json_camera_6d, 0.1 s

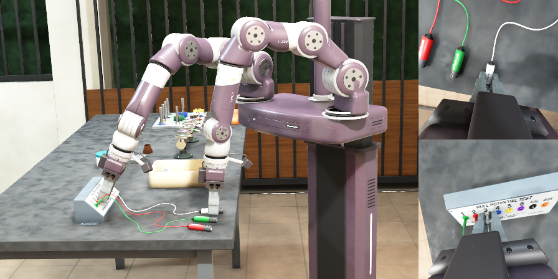R -298 160 1961, -37 90 24, 8 -23 97, 16. L 11 193 1930, -5 97 23, 1 -22 97, 16. Base. Camera 644, -4 -97 -23
{"right": {"position": [-0.298, 0.160, 1.961], "rotation": [-0.925, -0.379, -0.016, 0.078, -0.231, 0.970], "gripper": 0.016}, "left": {"position": [0.011, 0.193, 1.930], "rotation": [-0.999, -0.051, 0.000, 0.011, -0.225, 0.974], "gripper": 0.016}, "base": [0.000, 0.000, 0.000]}

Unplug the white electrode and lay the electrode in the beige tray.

{"right": {"position": [-0.298, 0.160, 1.961], "rotation": [-0.925, -0.379, -0.016, 0.078, -0.231, 0.970], "gripper": 0.004}, "left": {"position": [0.012, 0.193, 1.930], "rotation": [-0.999, -0.051, 0.000, 0.011, -0.225, 0.974], "gripper": 0.002}, "base": [0.000, 0.000, 0.000]}
